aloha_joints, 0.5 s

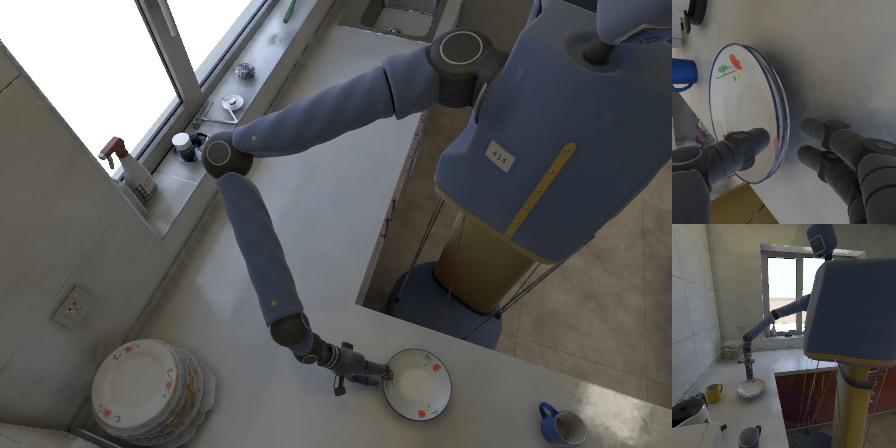R joints 75 36 -110 101 -41 23 -149, 579 13 53, -40 60 -69, 37 -58 -72, 27, tips 0 -25 176, 15 24 178, -15 25 178. Torso joints 862. Base. Camera 807 96 1253, -36 -37 -86, -69 73 -2
[1.311, 0.626, -1.914, 1.756, -0.719, 0.404, -2.593, 0.18, 0.000, -0.025, 0.176, 0.015, 0.024, 0.178, -0.015, 0.025, 0.178, 0.862, 0.000, 0.000, 0.000]

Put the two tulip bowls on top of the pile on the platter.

[1.290, 0.604, -1.913, 1.753, -0.705, 0.377, -2.585, 0.12, 0.000, -0.021, 0.176, 0.015, 0.019, 0.178, -0.015, 0.020, 0.178, 0.862, 0.000, 0.000, 0.000]
